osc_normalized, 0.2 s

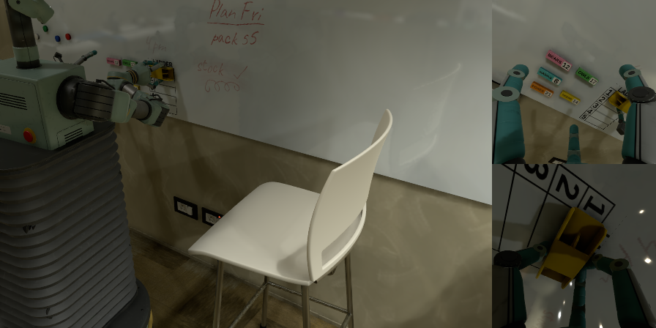R 715 69 987, 99 -14 -2, 2 0 100, 39, tips 0 -45 146, 7 17 139, -7 17 140. L 596 348 983, 99 -14 0, -6 -43 90, 142, tips 0 82 147, 71 -41 147, -71 -41 147. Base. Camera -886 -1164 1521, 80 41 -44, 46 -89 0

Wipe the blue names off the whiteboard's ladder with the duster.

[0.003, 0.005, -0.246, 0.000, 0.000, 0.000, 0.66, 0.000, 0.000, 0.000, 0.005, -0.009, 0.005, -0.001, -0.009, 0.006, 0.000, 0.000, 0.000, 0.000, 0.000, 0.000, -1.00, 0.000, 0.000, 0.000, 0.000, 0.000, 0.000, 0.000, 0.000, 0.000, 0.000, 0.000, 0.000]
